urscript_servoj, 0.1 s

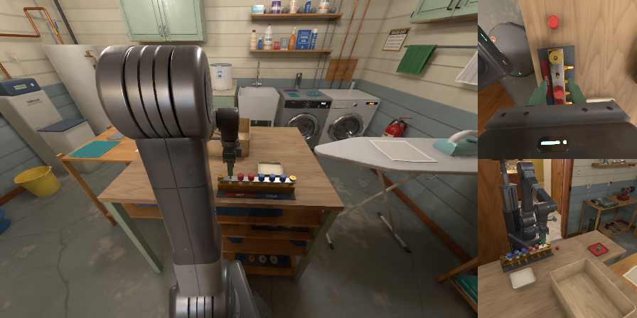R joints 18 16 92 0 72 95, 418 -182 983, 0 0 -100, 92 -39 0, 42. Torso joints 357. Base. Camera -87 -31 1415, 76 -28 -58, -35 -94 0
servoj([0.3065, 0.2758, 1.6063, -0.0010, 1.2604, 1.6655])
rq_move(158)
set_torso([0.357])
set_base([0.000, 0.000, 0.0000])

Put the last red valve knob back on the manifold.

servoj([0.1721, 0.2768, 1.6068, 0.0020, 1.2596, 1.7990])
set_base([0.000, 0.000, -0.0002])
